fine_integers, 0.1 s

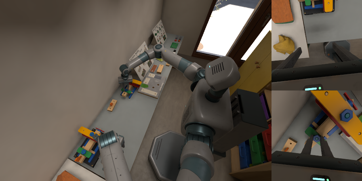R 672 -235 88, 0 0 -100, -86 -52 0, 29. L 430 394 298, 0 0 -100, 0 -100 0, 128. Base. Camera 273 511 1052, 24 -60 -76, -93 -36 0
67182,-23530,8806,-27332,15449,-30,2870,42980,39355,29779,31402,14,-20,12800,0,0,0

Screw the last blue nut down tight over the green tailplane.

67155,-23533,8518,-20928,23428,-36,70,42998,39341,29772,31409,14,-9,12800,-3,11,3
